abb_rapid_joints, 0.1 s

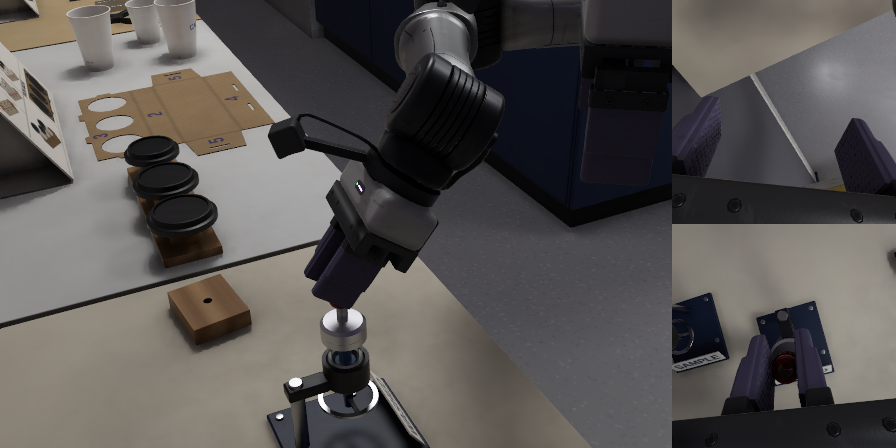R joints 87 36 -83 101 -126 84 72, 630 -161 185, 58 -7 -81, -12 -99 0, 20. L joints 112 15 -83 88 -69 101 41, 487 0 363, 1 -3 -100, -57 -82 2, 94. Torso joints 314. Camera 818 389 591, -29 -81 -52, -93 37 -6
T_ROB_R: MoveAbsJ [86.5,35.8,-83.1,100.6,-125.8,83.6,71.9], vmax, fine, tool0;
T_ROB_R: g_MoveTo 19.7;
T_ROB_L: MoveAbsJ [111.9,15.4,-83.1,87.8,-69.1,101.2,41.0], vmax, fine, tool0;
T_ROB_L: g_MoveTo 94.0;
Set_torso [313.9];

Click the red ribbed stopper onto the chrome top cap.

T_ROB_R: MoveAbsJ [86.1,35.9,-83.2,100.7,-126.2,83.3,72.1], vmax, fine, tool0;
T_ROB_R: g_MoveTo 0.1;
T_ROB_L: MoveAbsJ [111.9,15.4,-83.1,87.8,-69.0,101.2,41.1], vmax, fine, tool0;
